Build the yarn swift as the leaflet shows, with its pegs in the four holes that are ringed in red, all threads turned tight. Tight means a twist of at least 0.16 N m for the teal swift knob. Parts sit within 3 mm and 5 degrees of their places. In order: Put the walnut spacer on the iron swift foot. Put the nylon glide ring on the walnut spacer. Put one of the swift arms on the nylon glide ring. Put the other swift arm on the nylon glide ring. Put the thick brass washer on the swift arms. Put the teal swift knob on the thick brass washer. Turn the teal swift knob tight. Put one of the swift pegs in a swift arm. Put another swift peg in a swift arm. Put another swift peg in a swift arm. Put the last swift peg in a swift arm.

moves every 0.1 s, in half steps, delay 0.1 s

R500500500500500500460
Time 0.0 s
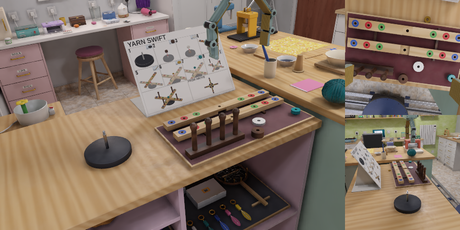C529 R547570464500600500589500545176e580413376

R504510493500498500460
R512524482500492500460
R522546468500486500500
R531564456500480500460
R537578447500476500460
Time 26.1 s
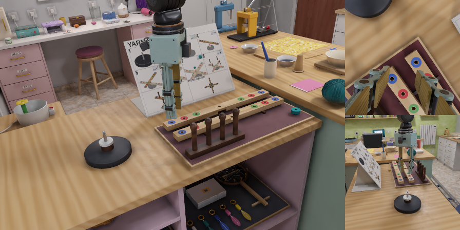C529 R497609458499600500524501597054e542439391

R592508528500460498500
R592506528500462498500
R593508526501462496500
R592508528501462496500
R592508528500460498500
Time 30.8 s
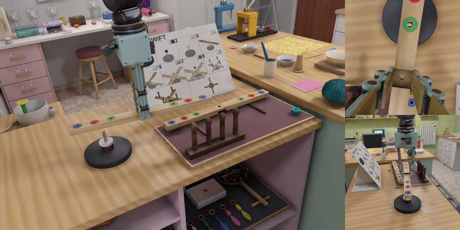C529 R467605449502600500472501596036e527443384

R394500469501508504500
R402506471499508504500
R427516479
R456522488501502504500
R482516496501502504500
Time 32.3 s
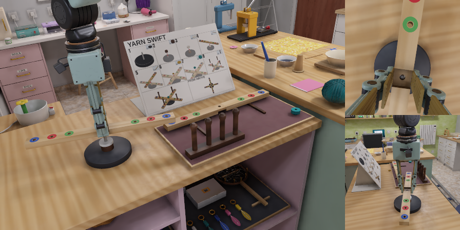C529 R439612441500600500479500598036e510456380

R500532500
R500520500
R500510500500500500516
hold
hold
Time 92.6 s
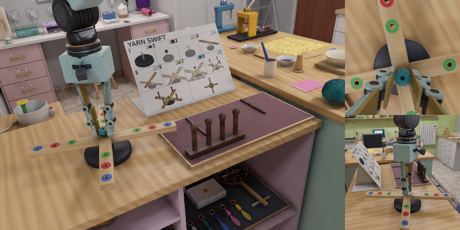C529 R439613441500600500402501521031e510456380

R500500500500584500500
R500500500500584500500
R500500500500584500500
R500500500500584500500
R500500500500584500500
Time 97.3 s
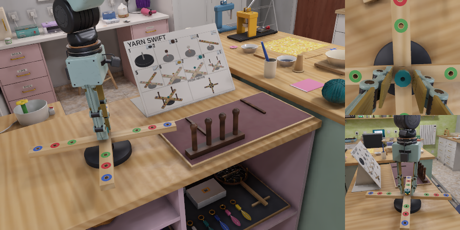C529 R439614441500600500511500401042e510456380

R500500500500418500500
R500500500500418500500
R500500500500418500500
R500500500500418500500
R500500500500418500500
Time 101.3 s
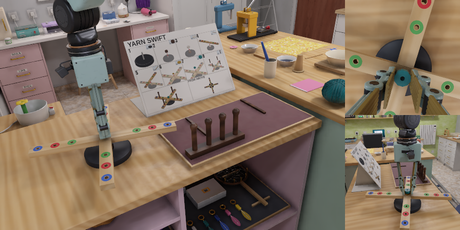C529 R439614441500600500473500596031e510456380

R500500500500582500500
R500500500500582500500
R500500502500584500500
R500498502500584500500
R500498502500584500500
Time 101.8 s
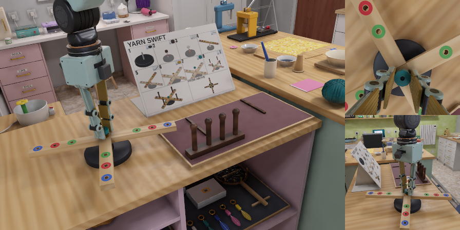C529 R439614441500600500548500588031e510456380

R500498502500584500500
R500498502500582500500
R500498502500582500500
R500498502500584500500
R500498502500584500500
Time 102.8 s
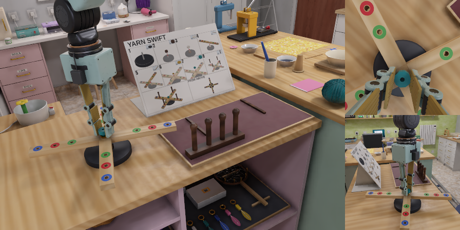C529 R439614441500600500589500454029e510456381

R500500500500584500500
R500500500500584500500
R500500500500570500500
R500498500500538500500
hold
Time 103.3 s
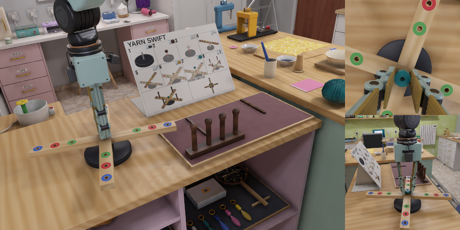C529 R439614441500600500536500407030e510456381

hold
hold
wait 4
R500496500500500500511
hold
hold
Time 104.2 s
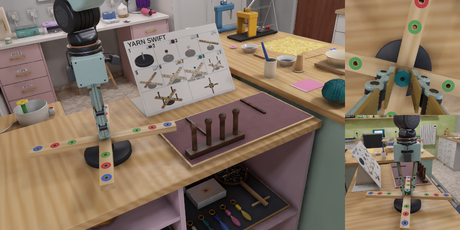C529 R439614441500600500531500405030e510456381

hold
R500494500
R502476500
R511460498
R524448495500498500500
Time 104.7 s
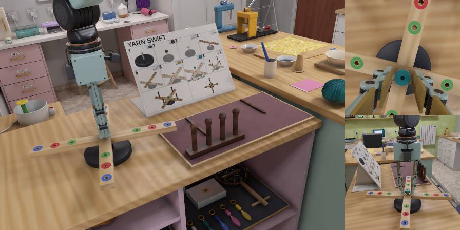C529 R440611441500600500531500405041e511455380

R547452492500496500500
R575468487500496500500
R594484483498494500500
R601488480499492498500
R603488481499494498500
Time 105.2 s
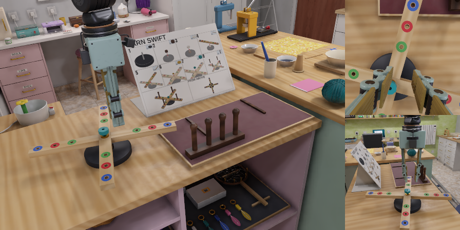C529 R455602438499600500534501406041e522441376

R603490481499494498500
R605490481499492496500
R603490481497492495500
R603488481497494495500
R603490483499494496500
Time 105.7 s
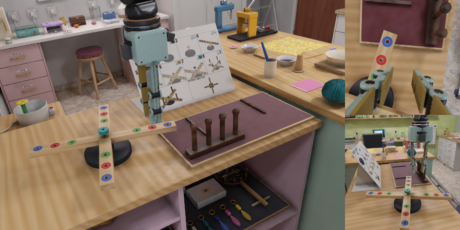C529 R482599433498600501541501409041e538428373

R599494480499494496500
R588500482499494496500
R571514488497494495500
R543532493
R519542498
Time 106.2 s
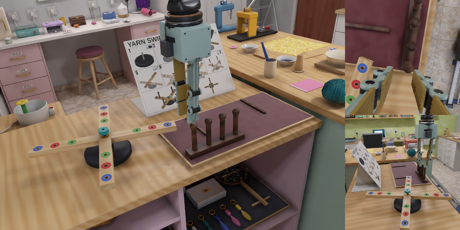C529 R506598428499600501546501411041e551420371

R506544499
R502530500500500498500
R500516500
hold
hold
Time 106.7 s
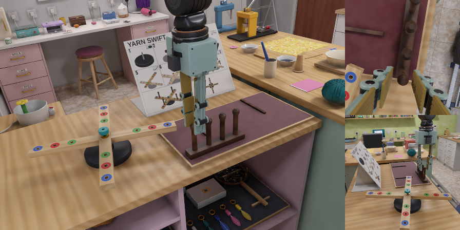C529 R509607428500600500546500411041e548424376

hold
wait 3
R498502500
hold
hold
hold
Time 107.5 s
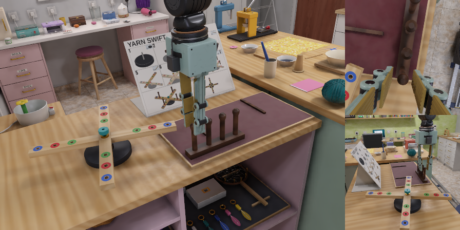C529 R508607428500600500546500411041e548424376

R499498498
R497500495500500500469
hold
hold
hold
hold
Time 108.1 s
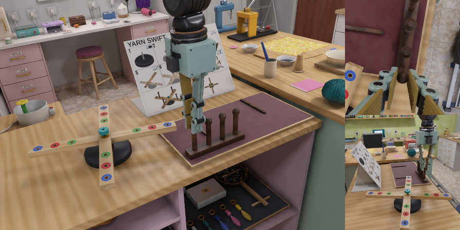C529 R508607428500600500546500411021e548424376

hold
R500496500
R500480500
R498462500
R490444500
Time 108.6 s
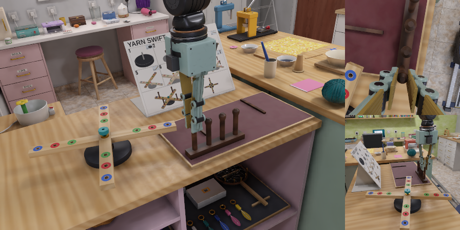C529 R508606428500600500546500411019e548423375

R477438501
R451450501
R421472504
R400488505
R394494506
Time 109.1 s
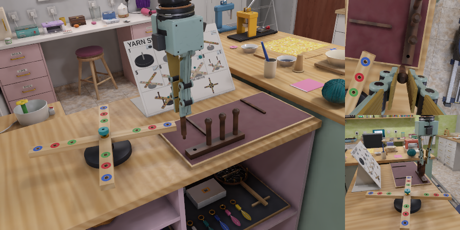C529 R498593428500600500546500411019e548419368

R392496506
R390496505
R392494506
R392494506
R392496506
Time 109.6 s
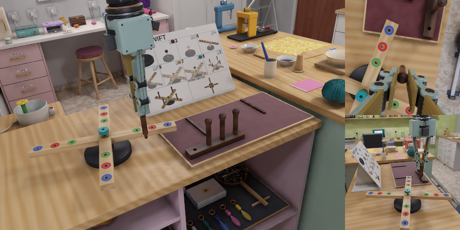C529 R470591429502600500546499411019e532428369

R392496506
R390496505
R392498506
R392498506
R392498506
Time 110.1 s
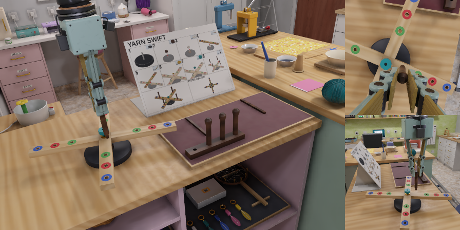C529 R441589431502600499546498411019e517440369

R390498505
R392500506
R396504507
R406508507
R431516505
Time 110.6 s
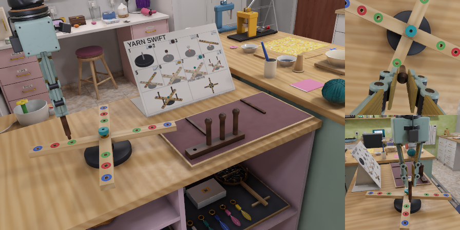C529 R413588432502600499546498411019e501458370

R458522503
R483516502
hold
hold
hold
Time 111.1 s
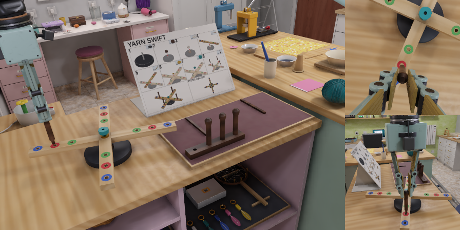C529 R402592432501600500546500411019e494467371

hold
hold
R499510504
R499516504
R499520504
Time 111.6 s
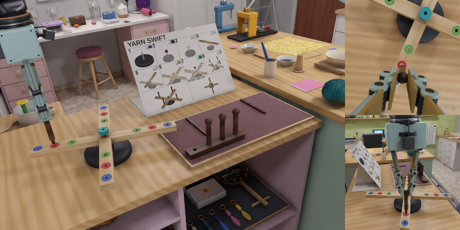C529 R403592433500600500546500411019e494467371

R500516502500500498500
R496516499501500496500
R492520498502500492500
R492522498502500492500
R494524499504500493500
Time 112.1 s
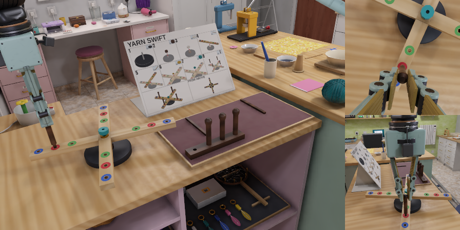C529 R402597433503600500546499411019e492471372

R498524500
R499526498
R500524500500500498500
R500522500
hold
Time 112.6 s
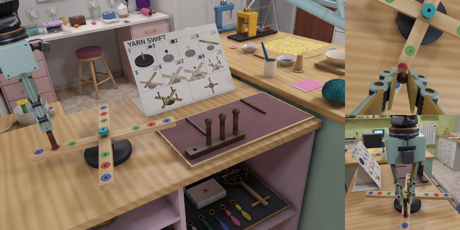C529 R401600433507600502546498411019e489476372

hold
R502516499
R502518500
hold
hold
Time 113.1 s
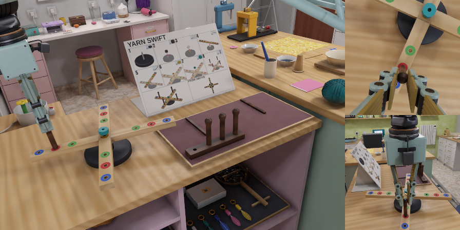C529 R401601433507600502546499411019e488476372

R504506499500500502500
R506494499499500506500
R510488500498500510500
R510488502496500509521
R506490501
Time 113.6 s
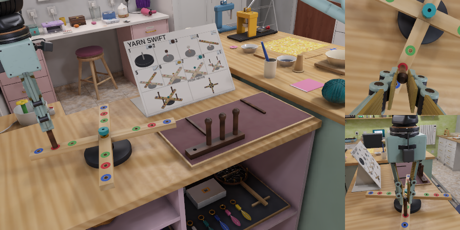C529 R402600433503600502546500411019e491472372

hold
hold
hold
hold
R500498500
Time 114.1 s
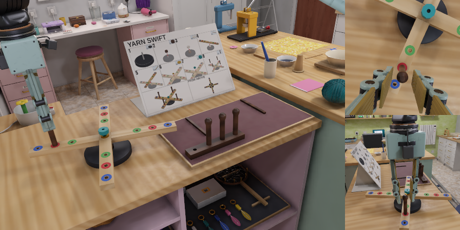C529 R403598433501600500546500411041e493470372

R500482500
R502464500
R512448501
R529448501
R560464500
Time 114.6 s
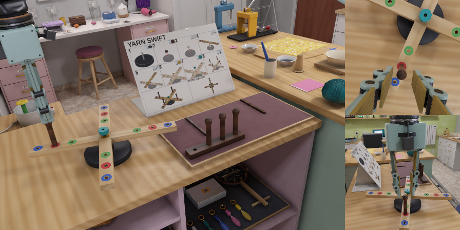C529 R404591433501600500546500411041e495466371

R586488500
R600504501
R605506500
R607506500
R609508501
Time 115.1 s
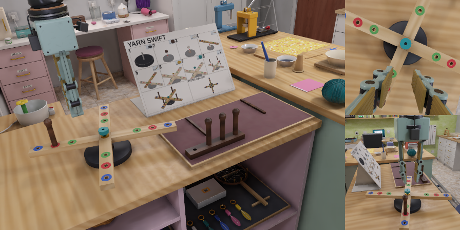C529 R428589433500600501546501411041e509449370

R609508501499500498500
R609508501
R609508501
R607508500
R606508502
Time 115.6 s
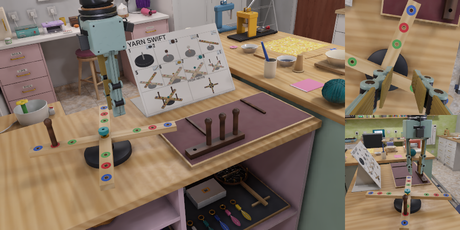C529 R457591433499600501546501411041e525435370

R607508500
R606508502
R609510501
R609510501
R609508501
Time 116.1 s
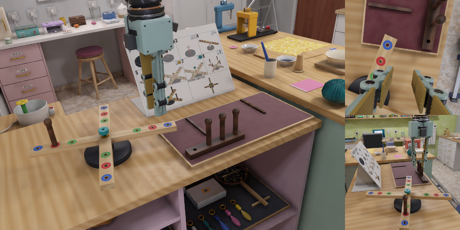C529 R486593434499600500546501411041e540425371

R606508502
R606510502
R596514502
R582520501499500498500
R555534501
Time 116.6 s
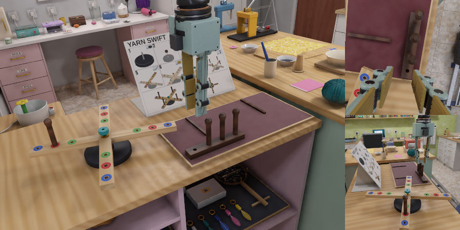C529 R513596434499600500546501411041e554419373

R528544502
R508544500
R502538500
R502520500
R500508500
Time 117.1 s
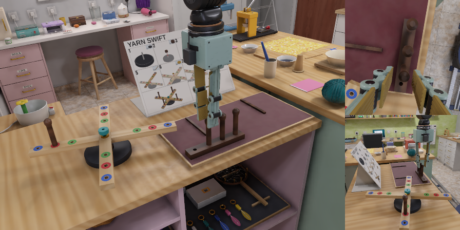C529 R519606434500600499546500411041e555423379

hold
hold
R500500498
R503500497
R503500497500500500469
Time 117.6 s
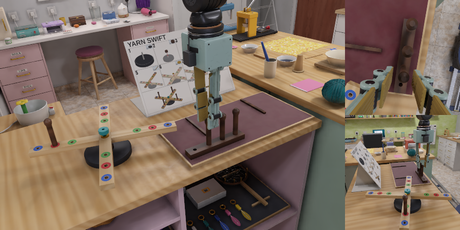C529 R519607433500600500546500411041e554423380

hold
R500500500
hold
hold
hold
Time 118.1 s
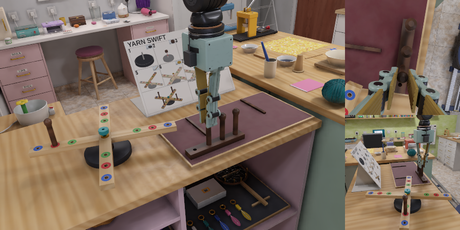C529 R519607433500600500546500411021e555423380

hold
hold
R500490500
R500472500
R493450503
R484434507
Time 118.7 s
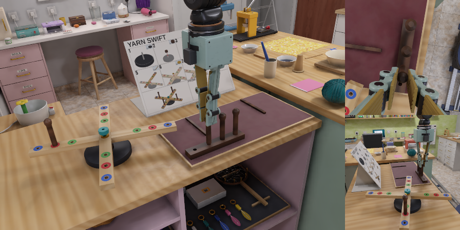C529 R519604433500600500546500411020e556422378

R463436518
R435456532
R411476545
R402486549
R400490551
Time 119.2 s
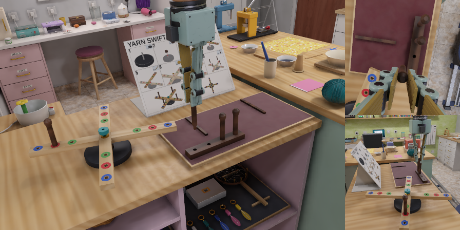C529 R507591439501600499546499411020e553420374

R400494551
R398498550
R398500550
R398500552
R398500552
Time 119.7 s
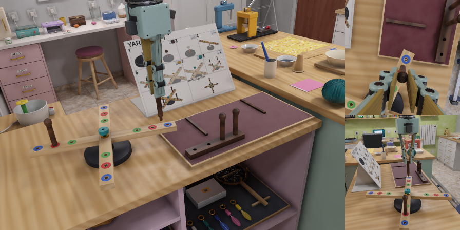C529 R480589453502600498546498411020e539433381

R400500551
R398502550
R398502550
R398502552
R400502551
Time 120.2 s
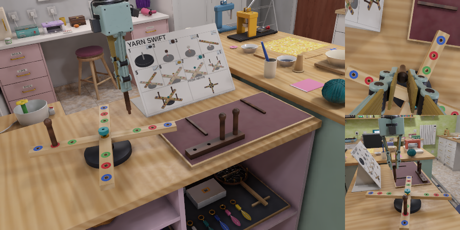C529 R454588466502600498546498411020e524451389

R402506549
R421514539
R447524527
R472524516
R488514507
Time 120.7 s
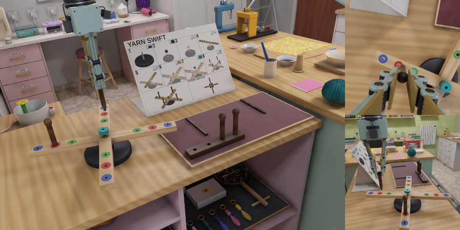C529 R432590476502600498546498411020e511473396

hold
hold
R502506500502500500500
R506512501502500500500
R504516501
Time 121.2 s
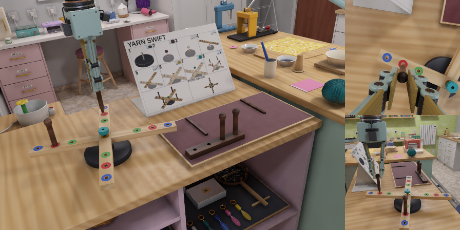C529 R431592477500600500546500411020e510473396

R501516502
R499518504496500499500
R499518506492500498500
R498522508492500500500
R499522506494500501500
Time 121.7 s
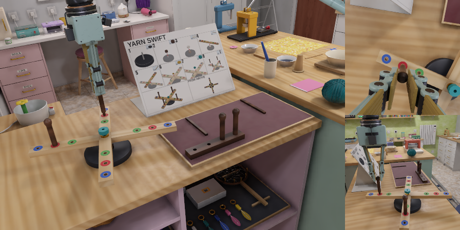C529 R432596478500600498546498411020e510477398

R501522502496500499500
R500522500498500500500
R500518500
R500516500
hold
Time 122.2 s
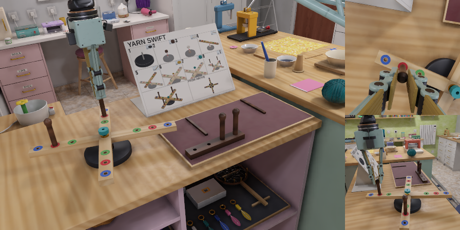C529 R431599479500600495546495411020e509482401

R502514500
hold
hold
R500504498502500500500
R501496496504500501500
R502490492508500502500
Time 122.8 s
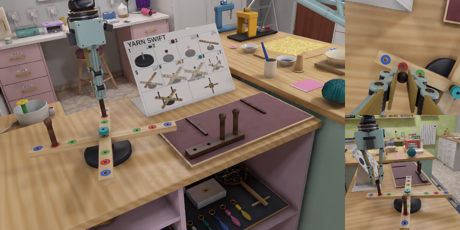C529 R431600479500600495546496411020e509482401

R502486492508500502520
R503490495
hold
R500502500500500498500
hold
